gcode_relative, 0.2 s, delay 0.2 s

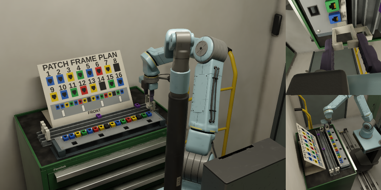R 507 -85 132, 0 -1 -100, 100 1 0, 37. Base. Camera -706 669 886, 77 -45 -46, -50 -87 1

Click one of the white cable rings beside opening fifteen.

G91 G1 X-14.3 Y7.2 Z-13.9 A0.0 B0.0 C0.0 S0.3
